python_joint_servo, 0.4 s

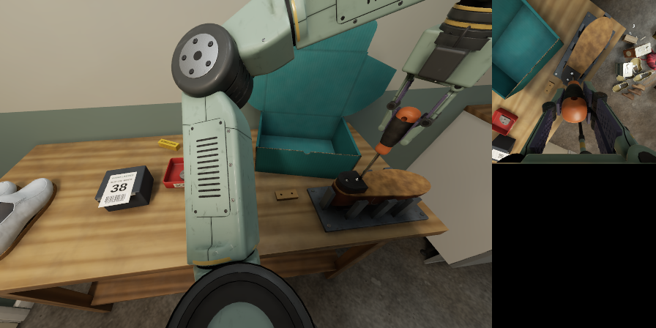R joints -10 124 62 93 54 110 -43, 499 -314 307, 3 -3 -100, -82 -57 0, 31. Torso joints 619. Base. Head -4 46. Camera 236 -6 499, 69 -5 -72, -7 -100 0
arm.servo_j([-0.177, 2.159, 1.076, 1.623, 0.937, 1.920, -0.750])
arm.gripper.move(0.031)
torso.move(0.619)
base.move(0.000, 0.000, 0.000)
head.move(-0.068, 0.804)

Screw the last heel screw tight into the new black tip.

arm.servo_j([-0.179, 2.170, 1.086, 1.614, 0.934, 1.917, -1.679])
arm.gripper.move(0.022)
head.move(-0.071, 0.802)
